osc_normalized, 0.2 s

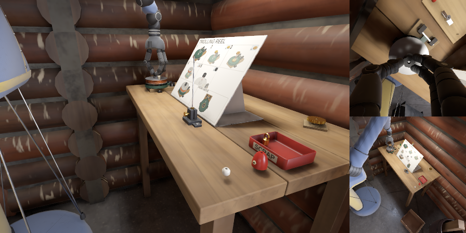R 710 213 942, -1 0 -100, 60 -80 0, 17, tips 0 -20 175, 15 20 177, -15 18 177. Base. Camera 404 -792 1083, 36 86 -36, 92 -38 0

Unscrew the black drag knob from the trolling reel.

[-0.003, -0.001, 0.000, 0.003, -0.005, 0.584, 0.97, 0.000, 0.000, 0.000, 0.000, 0.000, 0.000, 0.000, 0.000, 0.000, 0.000, 0.000, 0.000]
